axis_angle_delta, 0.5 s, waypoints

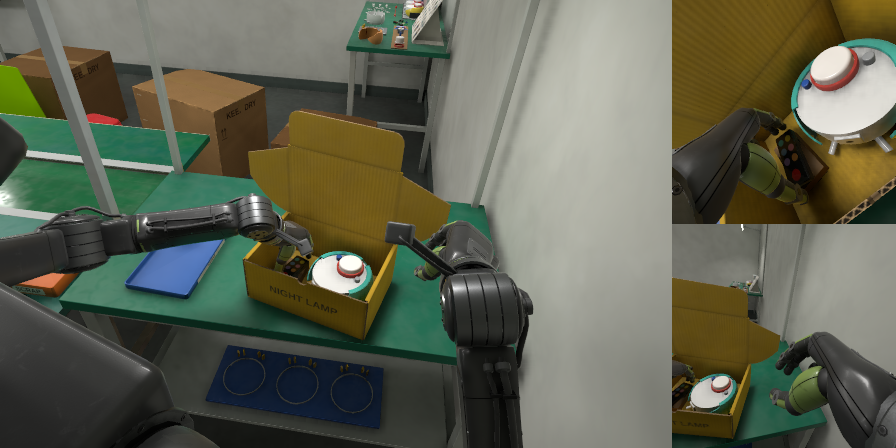R 482 -232 296, 39 46 -80, 92 -20 34, 26, tips 15 26 125, 24 68 125, 6 68 125, -10 40 66, -21 39 60. L 602 77 48, 0 9 -100, -99 14 1, 90, tips 15 6 124, 24 -99 126, 6 -99 125, -10 -40 65, -21 -39 60. Base. Camera 2 -298 716, 72 33 -62, 44 -90 4

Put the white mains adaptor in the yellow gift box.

right position: 0.0 0.0 0.0; gripper: 2.6; thumb: 0.0 0.0 0.0; index: 0.0 0.0 0.0; middle: 0.0 0.0 0.0; ring: 0.0 0.0 0.0; little: 0.0 0.0 0.0
left position: 0.0 0.0 3.7; rotation: -0.68 0.73 -0.06 0.4; gripper: 9.0; thumb: 0.0 -0.1 0.0; index: 0.0 0.1 0.0; middle: 0.0 0.0 0.0; ring: 0.0 0.0 0.1; little: 0.0 0.0 0.0
base: 0.0 0.0 0.0
